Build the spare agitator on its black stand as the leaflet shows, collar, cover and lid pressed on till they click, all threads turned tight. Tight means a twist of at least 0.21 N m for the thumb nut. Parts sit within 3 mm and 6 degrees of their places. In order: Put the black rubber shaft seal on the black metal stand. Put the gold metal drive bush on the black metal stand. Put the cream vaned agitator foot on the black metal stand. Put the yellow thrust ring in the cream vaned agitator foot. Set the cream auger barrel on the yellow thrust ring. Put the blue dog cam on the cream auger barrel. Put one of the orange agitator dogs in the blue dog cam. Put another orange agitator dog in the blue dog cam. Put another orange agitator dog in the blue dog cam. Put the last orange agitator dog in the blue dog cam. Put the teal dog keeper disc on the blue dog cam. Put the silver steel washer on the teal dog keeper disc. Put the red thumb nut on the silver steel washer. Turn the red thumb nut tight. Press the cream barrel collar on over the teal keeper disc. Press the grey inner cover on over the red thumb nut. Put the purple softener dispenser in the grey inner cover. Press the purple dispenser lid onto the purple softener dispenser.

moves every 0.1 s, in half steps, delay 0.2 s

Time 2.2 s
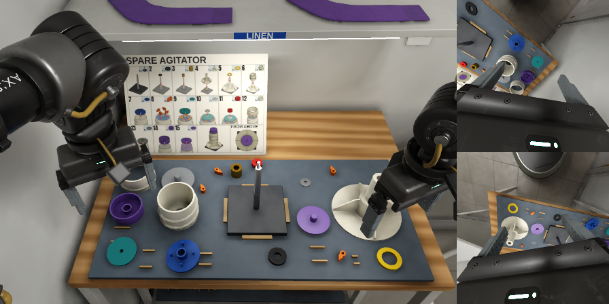C546 R566628331500600500408500460110e618539358 L449625342500600500409500460110e439542282

hold
B505500498
B518500494
B534500488
B547499484
B554499482
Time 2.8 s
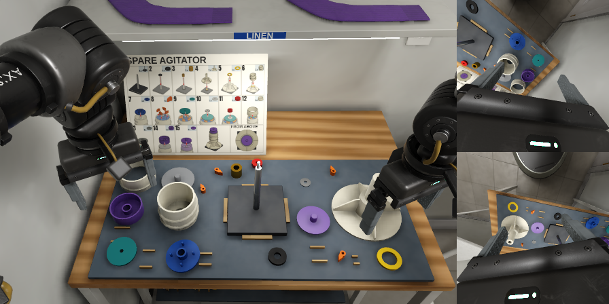C546 R565627335499600501408500461110e617539363 L449624348500600501408500461110e437542290

B553499483
B544499486
B528500490
hold
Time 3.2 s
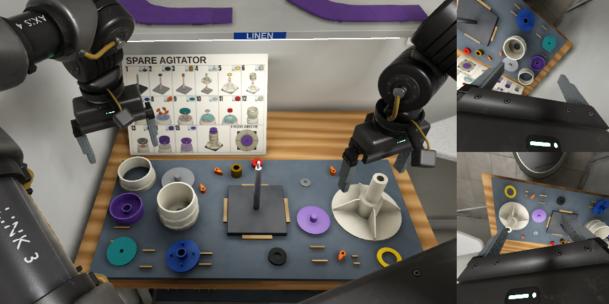C546 R561629358500600499406500466110e616539380 L446626376500600499406500466110e432542315

hold
hold
hold
hold
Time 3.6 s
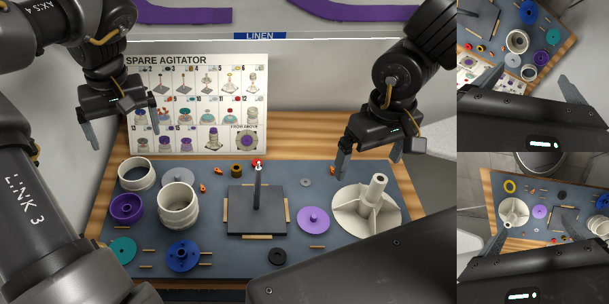C546 R562628359500600500406500466110e616539382 L446625378500600500406500466110e432542319

hold
hold
hold
hold
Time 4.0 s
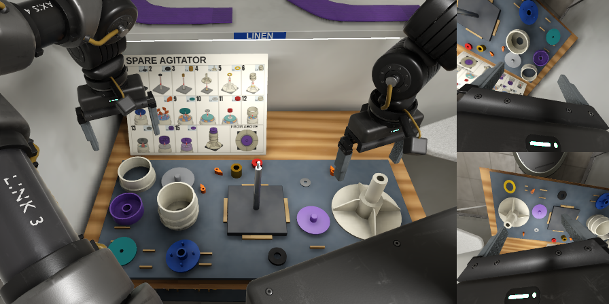C546 R561628359500600500406500466110e616539382 L446625378500600500406500466110e431542319

R500506498e500506500 L500506500e500506500
R500522502e500522500 L500522502e500522500
R500540502e500540500 L500540502e500540500
R500552502e500550502 L500552500e498550500
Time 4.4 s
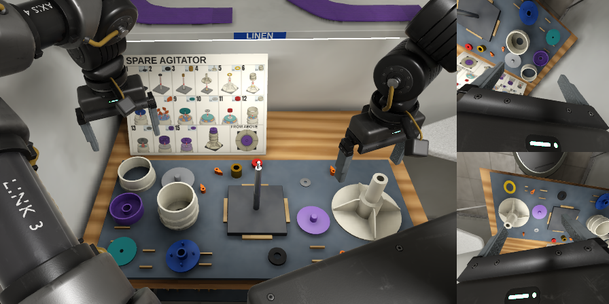C546 R562630358500600500406500466110e616541382 L446627378500600500406500466110e431544319

R500554500e497552504 L500554500e498552502
R500550498e497548504 L500550498e498548502
R500538500e500540498 L500540500e500540498
R500522500e505526495 L500522500e503526496
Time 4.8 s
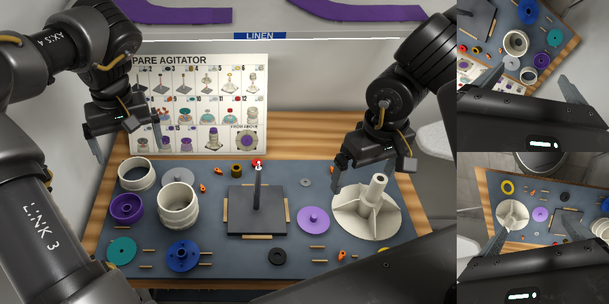C546 R562639359500600500406500466110e615549382 L446636378500600500406500466110e431551319

hold
hold
hold
hold
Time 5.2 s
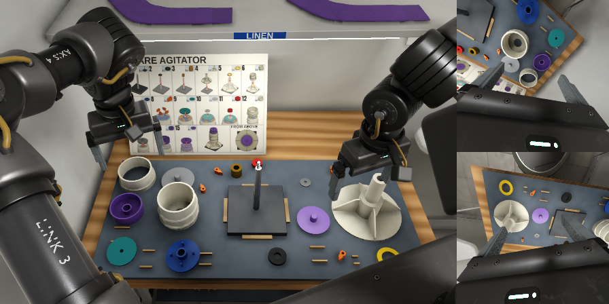C546 R561643359500600500406500466110e616554382 L446640378500600500406500466110e432557318

L500502500
R500494500
R498476498498502500500
R489456494496506499495
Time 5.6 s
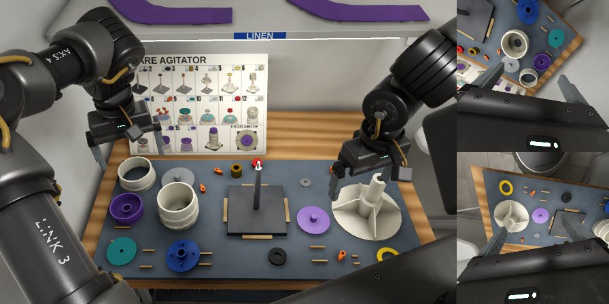C546 R561643359500600500406500466110e616554382 L446640378500600500406500466110e432557319

R469440483491514496500
R443442470483524494493
R413472457475536495500
R396510452468544495493e414532519
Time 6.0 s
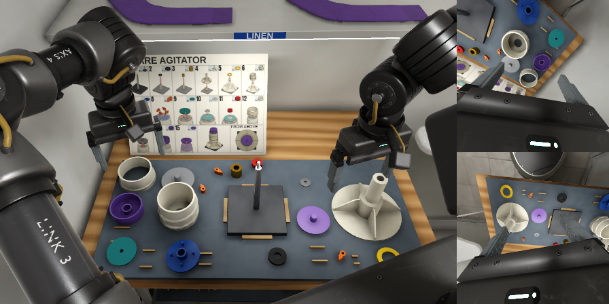C546 R558634357501600496404500472099e616550379 L446640378500600500406500466110e431557319

R395548454464548497500e419566536
R406570462461550500492e441594547
R421588469460552506500
R433596480461554510493
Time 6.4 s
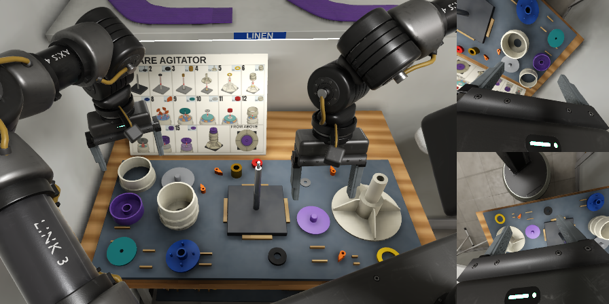C546 R536639347499596470400501507083e597559384 L446640378500600500406500466110e431557319

R445602488463552513500
R455610499464552515492
R468618508466552517500
R482620517470550518496
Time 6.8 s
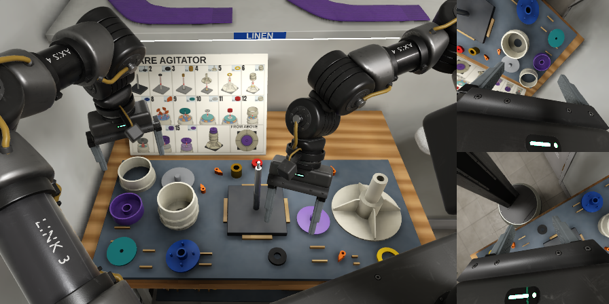C546 R524658344478584451409500541068e599587394 L446640378500600500406500466110e431557319

R495614523475544519500
R505606526482536517500e580616490
R512590523487526512500e560586486
R513572517492516509500
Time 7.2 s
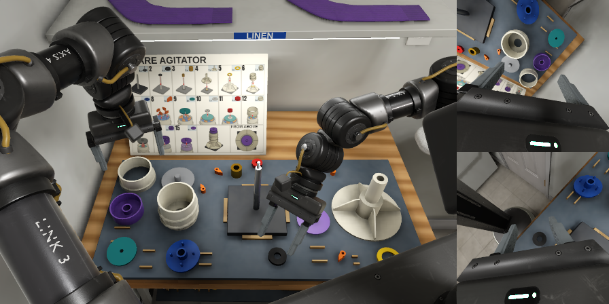C546 R521678347456572446423501564064e610610395 L446640378500600500406500466110e431557318

R510554510497508505500
R505538505500504502497
R504520503
hold
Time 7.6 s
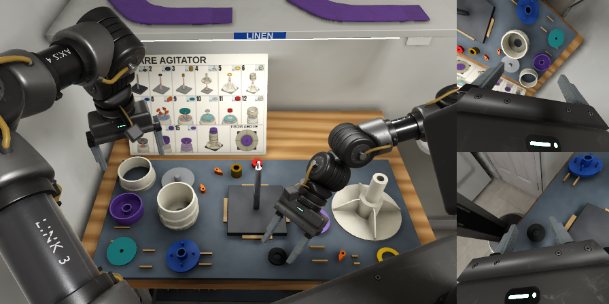C546 R523692350447567448430500571064e619625392 L446640378500600500406500466110e431557318

hold
R500500500
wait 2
R500512500502498500500
R498524498
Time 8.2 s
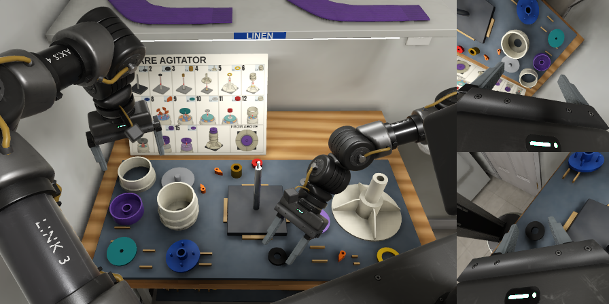C546 R523693351447567448430500572061e619625392 L446640378500600500406500466110e431557319

R500528498
R500524500
hold
hold
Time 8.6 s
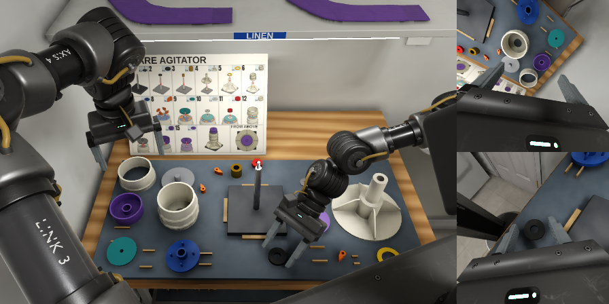C546 R523698350447567448430500571061e619628392 L446640378500600500406500466110e431557319

hold
R498502498500500500471
hold
R500502500
hold
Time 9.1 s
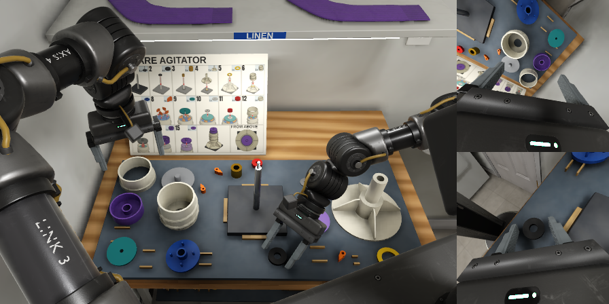C546 R523699350447567448430500571051e618629392 L446640378500600500406500466110e431557319

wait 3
R500502500500500500493
R500502500500500500504
hold
hold
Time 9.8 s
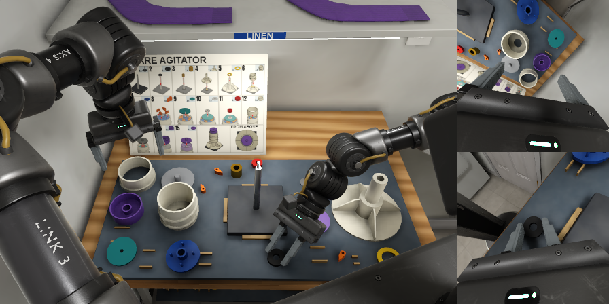C546 R523699350447567448429500571037e618629392 L446640378500600500406500466110e431557319

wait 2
R500480500
R500456502
R499424506502506500500
R498404508500512500500
R495386515500520500500e527430510
R491384525500526500500
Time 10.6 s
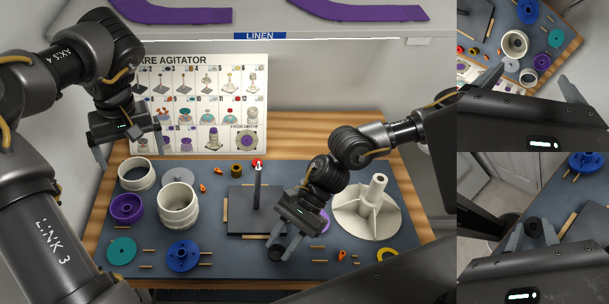C546 R523688351446567450431499573037e621621393 L446640378500600500406500466110e432557319

R486386538500530500500
R481388549498532500500
R479394561498534500500
R477402571500534500500
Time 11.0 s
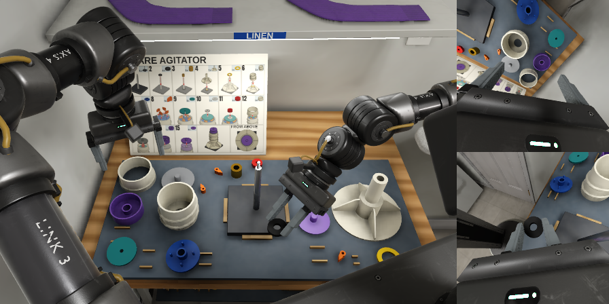C546 R521668355439567459443499583037e625611394 L446640378500600500406500466110e432557319

R474414584500532500500
R473430590500528500500e500452500
R474460586500522502500e492468498
R479492573502516500500e489494502
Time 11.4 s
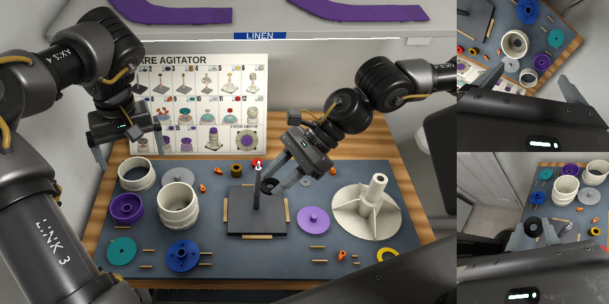C546 R516647372431567474466500594037e627596394 L446640378500600500406500466110e431557319

R486520546e493514505
R494526521e491518502
R499524504e500512502
hold
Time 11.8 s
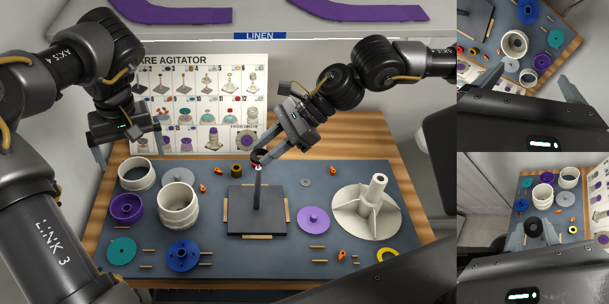C546 R513645384428567481475500597037e625596394 L446640378500600500406500466110e432557318

hold
hold
hold
hold
hold
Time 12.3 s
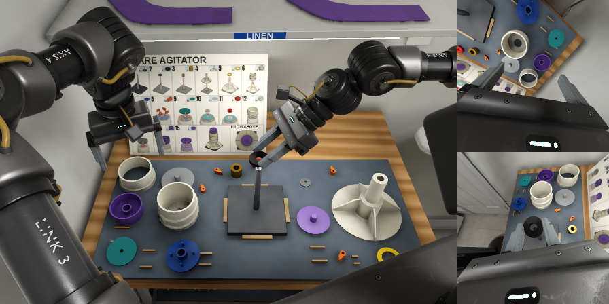C546 R513648384428567481475500597037e625597394 L446640378500600500406500466110e431557319

R500514500
R500528502498500500500
R500536502
R502534500
R502534500
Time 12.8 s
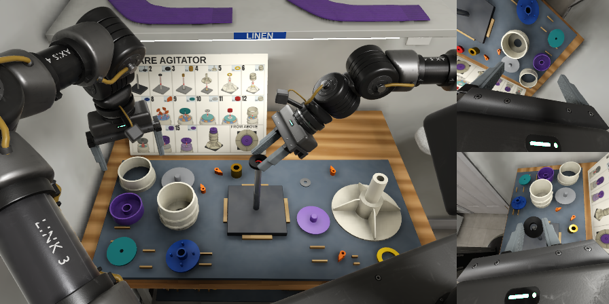C546 R512651385429567481475500597037e625599394 L446640378500600500406500466110e431557319

R500534500
R500544500
R500566500500500498490
R502584500
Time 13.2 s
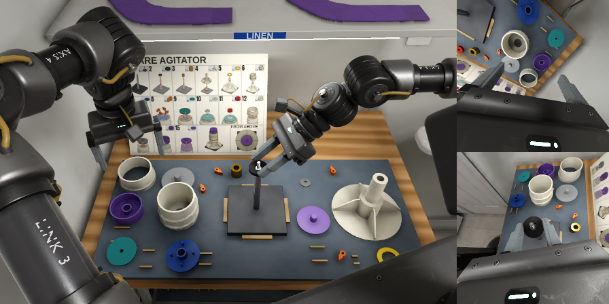C546 R513656385428566481475500597039e625603394 L446640378500600500406500466110e431557319

R502590500499500496500
R502592500
R502590500
R502588500
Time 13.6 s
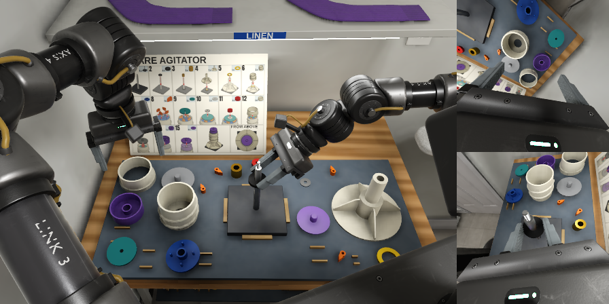C546 R512670385427566481474500597039e625614394 L446640378500600500406500466110e431557319

R502588500e487542495
R502588500e487538495
R502584500
R502572500
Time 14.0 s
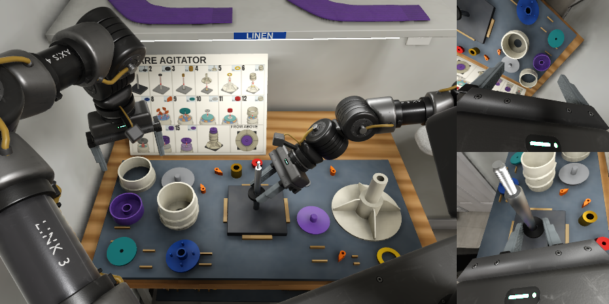C546 R512684385427566481474500597040e623621393 L446640377500600500406500466110e431557319

R502560500
R502550500
R502542500
R502532500
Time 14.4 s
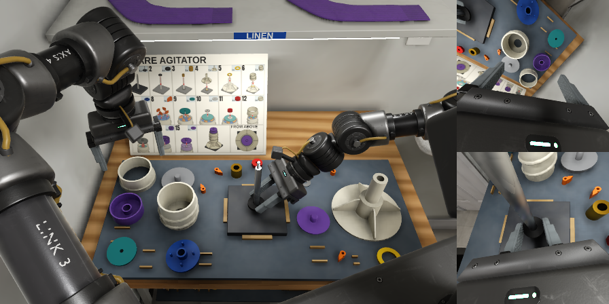C546 R512693385427566481474500597040e622627392 L446640377500600500406500466110e432557319

hold
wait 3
R502510500
R502504500
R502502500
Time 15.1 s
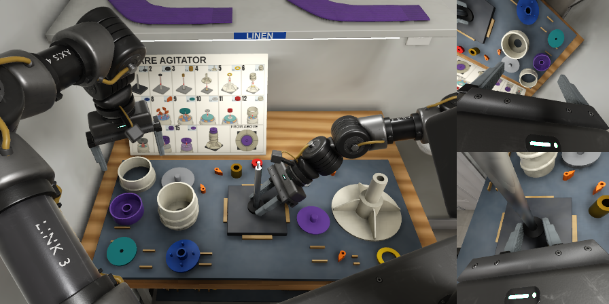C546 R512695385427566481474500597040e622628392 L446640377500600500406500466110e432557318

R502502500498500498514
hold
hold
R500502500500502498500
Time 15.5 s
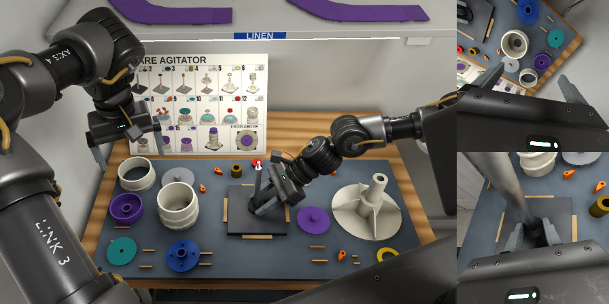C546 R512695385428566481474500597052e622627392 L446640378500600500406500466110e432557318

hold
hold
hold
R510484502 L500478500500504500500
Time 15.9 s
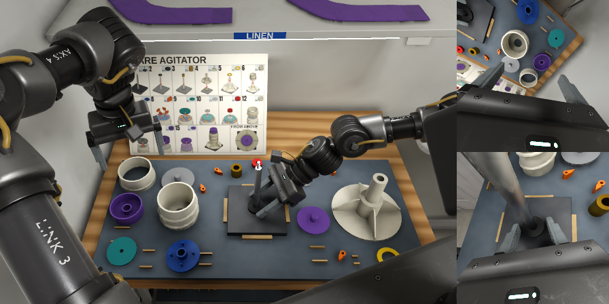C546 R513695385428567481475500597054e622627392 L446640378500600500406500466110e432557318

R522462505500498498500 L502456500498512500496
R543432507502494492500 L506432501494530499500
R568418506504488482500 L512426502490546498493
R593412505510480471500 L521426508488560499500e583450522
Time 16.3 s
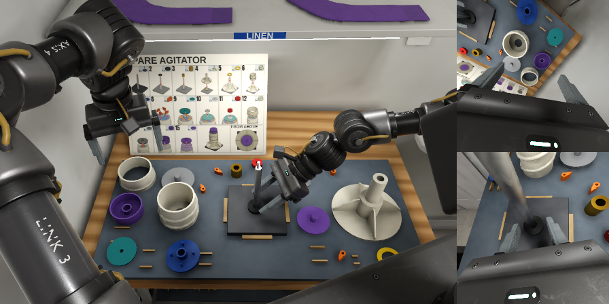C546 R515690385429568481474500597054e624625392 L446635378500600499404500471110e433555318

R610416501514474462500 L527440516488564499497e605448526
R625422498520468453500 L536460522487566501500e615462536
R634432495523466450500 L542484525487566503496
R639438492527464448500 L543508527487568505500
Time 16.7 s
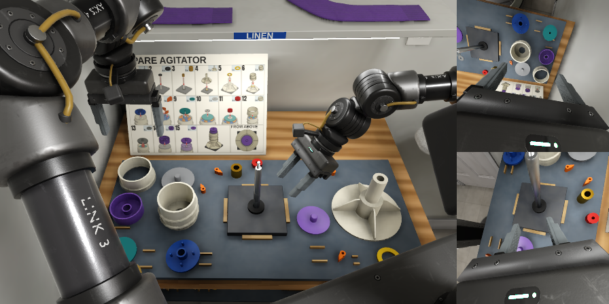C546 R537671386451584478459499591054e632599393 L451620381499600490401500517100e454544323

R640446493529466451500e507392477 L539522529489566506497
R640454495530468455500e516406473 L535530526488566508500
R636464494529472461500e525412467 L532532523490566508496
R620484494522478472500e533438468 L528534522492566511500
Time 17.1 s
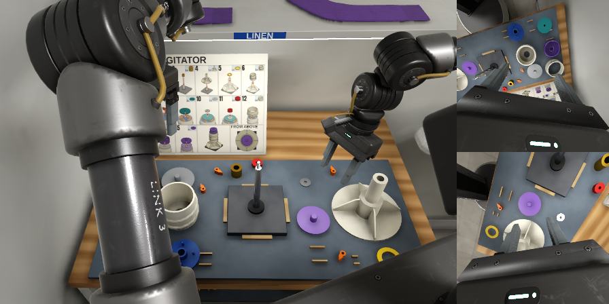C546 R561661385481597487441499581054e634583390 L459623386490598485416500555093e468545329

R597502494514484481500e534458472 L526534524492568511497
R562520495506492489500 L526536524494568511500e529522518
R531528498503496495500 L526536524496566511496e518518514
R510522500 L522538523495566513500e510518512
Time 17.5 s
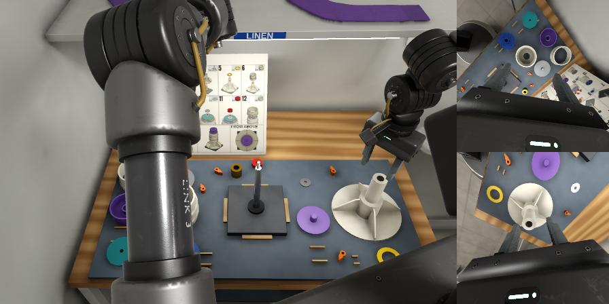C546 R584660383499600500430499572054e642569383 L465630391475596487455500589086e479551335

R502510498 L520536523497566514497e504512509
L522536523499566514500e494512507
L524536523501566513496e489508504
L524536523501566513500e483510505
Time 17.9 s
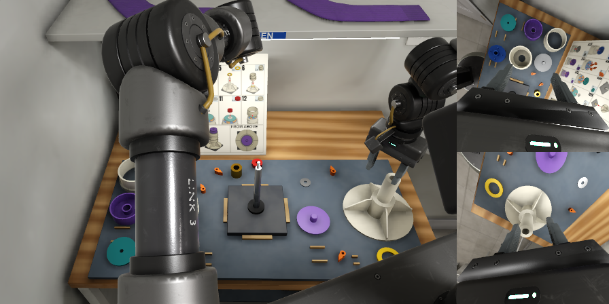C546 R586663383500600500430500571054e642571384 L469637395464593497494500600079e481553337

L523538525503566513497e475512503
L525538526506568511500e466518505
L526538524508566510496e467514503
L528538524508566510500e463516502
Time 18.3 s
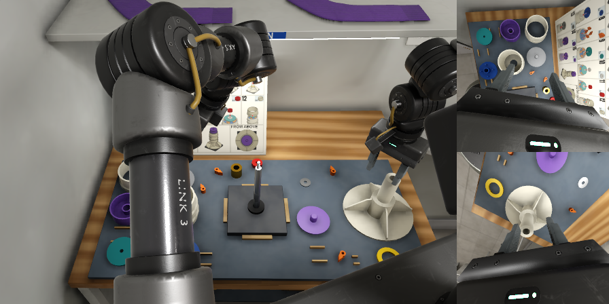C546 R586663383500600500430500571054e642571384 L475645401459589520544500590072e476556339

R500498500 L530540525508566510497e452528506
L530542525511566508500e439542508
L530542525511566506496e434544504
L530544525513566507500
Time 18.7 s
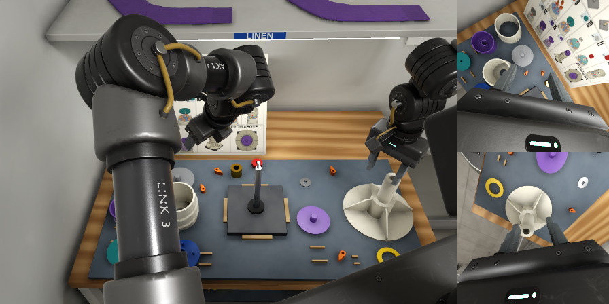C546 R586662383500600500430500571054e642571384 L480652405466585540576500565065e470559339

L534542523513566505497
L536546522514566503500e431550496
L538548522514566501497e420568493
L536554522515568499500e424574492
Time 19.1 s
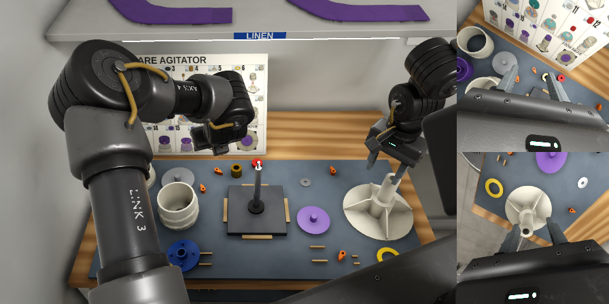C546 R586662383500600500430500571054e642571384 L486661410485580558597500525058e458567340

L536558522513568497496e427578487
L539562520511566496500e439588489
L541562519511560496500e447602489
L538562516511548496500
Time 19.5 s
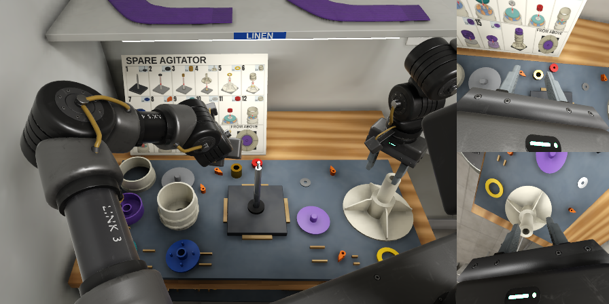C546 R585662383500600500430500571054e642571384 L495673415518574565597500474051e441586338

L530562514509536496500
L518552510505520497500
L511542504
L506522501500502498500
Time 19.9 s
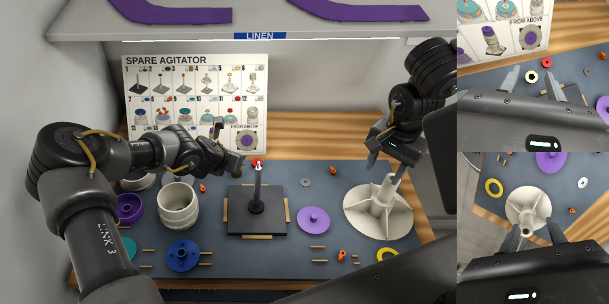C546 R585662383500600500430500571054e642571384 L501684417535570563587501451051e438598338

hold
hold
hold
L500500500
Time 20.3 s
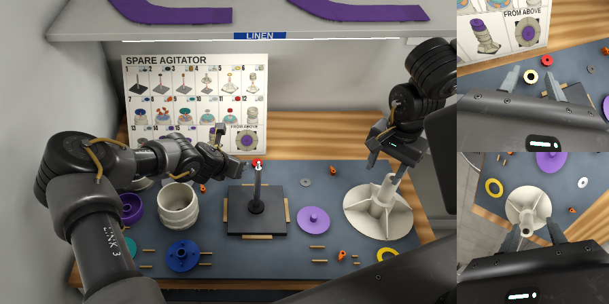C546 R586663383500600500430500571054e642571384 L501688418537569562586500449051e439604338

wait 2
R504486499 L500516500
R515474499 L500532500e502530500
R531480500 L500538498e498544498
R541498500 L500530500500500500469e497538495
R535514499 L500518500e497522495
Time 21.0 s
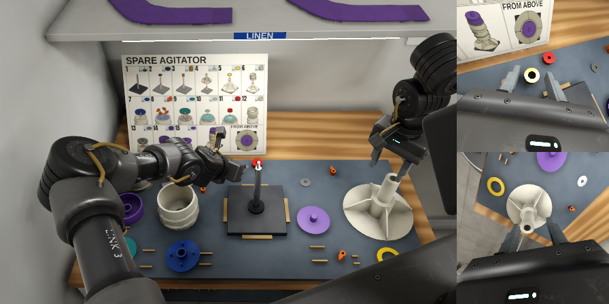C546 R587659383500600500430500571054e644570383 L501692418537569562586500449051e439606339

R518522500
R506518499
R500506500 L498502498
hold
